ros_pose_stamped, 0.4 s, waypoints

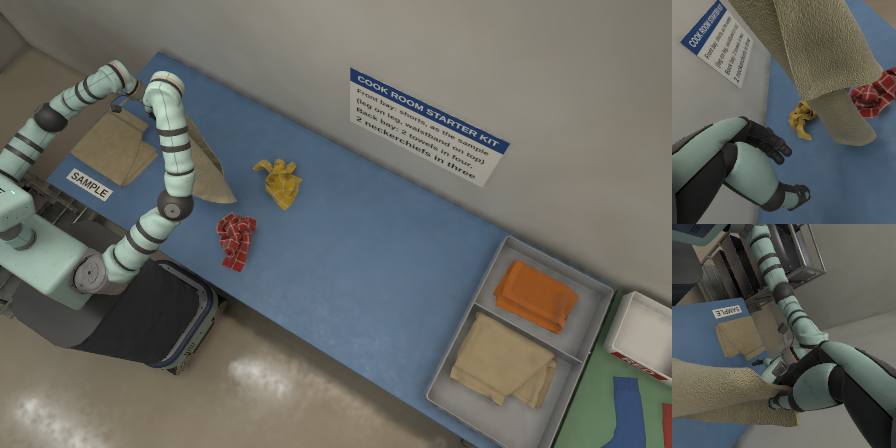R 504 -178 593, 30 -1 -96, -16 99 -6, 0, tips 10 34 105, 18 39 105, 4 44 106. L 550 -21 365, -12 9 -99, -50 85 14, 37, tips 12 -15 104, 18 -64 106, 3 -65 106. Base. Camera 115 -969 1707, 28 19 -94, 51 -86 -2
right_pose: {position: {x: 0.5036, y: -0.1779, z: 0.5930}, orientation: {x: -0.082, y: 0.985, z: -0.017, w: 0.148}}
right_gripper: {position: 0.0000}
right_thumb: {thumb_x: 0.0097, thumb_y: 0.0341, thumb_z: 0.1054}
right_index: {index_x: 0.0182, index_y: 0.0394, index_z: 0.1046}
right_middle: {middle_x: 0.0042, middle_y: 0.0438, middle_z: 0.1059}
left_pose: {position: {x: 0.5496, y: -0.0208, z: 0.3649}, orientation: {x: 0.263, y: -0.962, z: -0.059, w: 0.047}}
left_gripper: {position: 0.0365}
left_thumb: {thumb_x: 0.0124, thumb_y: -0.0154, thumb_z: 0.1044}
left_index: {index_x: 0.0175, index_y: -0.0645, index_z: 0.1056}
left_middle: {middle_x: 0.0034, middle_y: -0.0645, middle_z: 0.1055}
base: {forward: 0.0000, left: 0.0000, turn_left: 0.000}

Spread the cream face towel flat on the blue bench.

right_pose: {position: {x: 0.5037, y: -0.1779, z: 0.5932}, orientation: {x: -0.083, y: 0.985, z: -0.017, w: 0.148}}
right_thumb: {thumb_x: 0.0178, thumb_y: 0.0733, thumb_z: 0.0822}
right_index: {index_x: 0.0145, index_y: 0.0172, index_z: 0.0914}
right_middle: {middle_x: 0.0041, middle_y: 0.0290, middle_z: 0.0976}
left_pose: {position: {x: 0.5481, y: -0.0631, z: 0.3684}, orientation: {x: 0.286, y: -0.948, z: -0.022, w: 0.141}}
left_gripper: {position: 0.0386}
left_thumb: {thumb_x: 0.0123, thumb_y: -0.0139, thumb_z: 0.1046}
left_index: {index_x: 0.0175, index_y: -0.0652, index_z: 0.1056}
left_middle: {middle_x: 0.0034, middle_y: -0.0647, middle_z: 0.1056}
